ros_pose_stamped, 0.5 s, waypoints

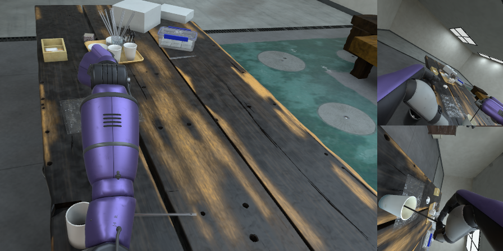R 1180 -114 231, 86 -3 -51, 7 100 5, 0, tips 29 70 196, 32 92 198, 11 78 110, -18 75 98, -39 74 89. L 744 222 304, 72 -62 -31, -66 -75 -5, 168, tips 26 18 216, 37 -182 218, 7 -183 219, -22 -184 213, -49 -181 180. Camera 323 -693 803, 77 26 -59, 39 -91 11
right_pose: {position: {x: 1.1797, y: -0.1140, z: 0.2306}, orientation: {x: 0.042, y: 0.867, z: 0.007, w: 0.496}}
right_gripper: {position: 0.0000}
right_thumb: {thumb_x: 0.0293, thumb_y: 0.0701, thumb_z: 0.1957}
right_index: {index_x: 0.0320, index_y: 0.0920, index_z: 0.1975}
right_middle: {middle_x: 0.0110, middle_y: 0.0783, middle_z: 0.1099}
right_ring: {ring_x: -0.0177, ring_y: 0.0748, ring_z: 0.0981}
right_little: {little_x: -0.0386, little_y: 0.0738, little_z: 0.0891}
left_pose: {position: {x: 0.7436, y: 0.2218, z: 0.3040}, orientation: {x: 0.752, y: -0.300, z: 0.556, w: 0.190}}
left_gripper: {position: 0.1680}
left_thumb: {thumb_x: 0.0262, thumb_y: 0.0185, thumb_z: 0.2162}
left_index: {index_x: 0.0369, index_y: -0.1823, index_z: 0.2183}
left_middle: {middle_x: 0.0070, middle_y: -0.1829, middle_z: 0.2193}
left_ring: {ring_x: -0.0219, ring_y: -0.1840, ring_z: 0.2127}
left_little: {little_x: -0.0491, little_y: -0.1807, little_z: 0.1800}

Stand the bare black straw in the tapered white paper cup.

right_pose: {position: {x: 1.1695, y: -0.1146, z: 0.1643}, orientation: {x: 0.037, y: 0.869, z: 0.009, w: 0.494}}
right_thumb: {thumb_x: 0.0305, thumb_y: 0.0772, thumb_z: 0.1921}
right_index: {index_x: 0.0330, index_y: 0.0842, index_z: 0.1935}
right_middle: {middle_x: 0.0108, middle_y: 0.0784, middle_z: 0.1099}
right_ring: {ring_x: -0.0181, ring_y: 0.0753, ring_z: 0.0975}
right_little: {little_x: -0.0378, little_y: 0.0737, little_z: 0.0892}
left_pose: {position: {x: 0.7434, y: 0.2218, z: 0.3043}, orientation: {x: 0.751, y: -0.300, z: 0.556, w: 0.190}}
